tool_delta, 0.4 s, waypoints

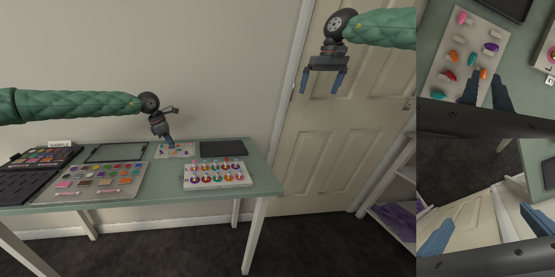R 430 137 622, 0 100 0, -100 0 7, 110. L -166 376 606, 34 94 1, 26 -9 -96, 21. Camera 434, 0 49 87, 100 0 0

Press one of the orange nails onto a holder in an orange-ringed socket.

R500500500500500500500 L503500507501490505500
